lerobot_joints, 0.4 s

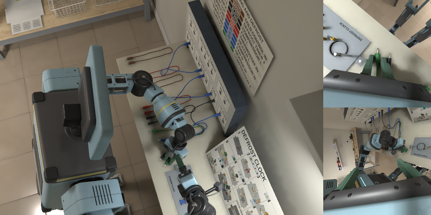R joints -17 109 53 110 -23 65 -165, 407 -232 388, 2 84 -55, 23 -54 -81, 110. L joints 90 4 -89 74 100 -81 -85, 392 -85 20, -44 -22 -87, -46 89 0, 23. Torso joints 458. Base. Camera 257 -527 1623, 10 41 -91, 96 -29 -2
{"right_j1.pos": -16.8, "right_j2.pos": 109.2, "right_j3.pos": 53.1, "right_j4.pos": 110.3, "right_j5.pos": -22.7, "right_j6.pos": 65.2, "right_j7.pos": -165.2, "right_grip.pos": 100, "left_j1.pos": 90.2, "left_j2.pos": 3.5, "left_j3.pos": -89.2, "left_j4.pos": 74.4, "left_j5.pos": 100.3, "left_j6.pos": -80.7, "left_j7.pos": -84.8, "left_grip.pos": 21, "t1.pos": 457.7, "forward.pos": 0.0, "left.pos": 0.0, "turn_left.pos": 0.0}

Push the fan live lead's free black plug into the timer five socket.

{"right_j1.pos": -16.8, "right_j2.pos": 109.2, "right_j3.pos": 53.1, "right_j4.pos": 110.3, "right_j5.pos": -22.8, "right_j6.pos": 65.1, "right_j7.pos": -165.2, "right_grip.pos": 100, "left_j1.pos": 90.6, "left_j2.pos": 3.7, "left_j3.pos": -88.9, "left_j4.pos": 75.0, "left_j5.pos": 100.4, "left_j6.pos": -81.0, "left_j7.pos": -84.3, "left_grip.pos": 21, "t1.pos": 457.7, "forward.pos": 0.1, "left.pos": 0.0, "turn_left.pos": 0.0}
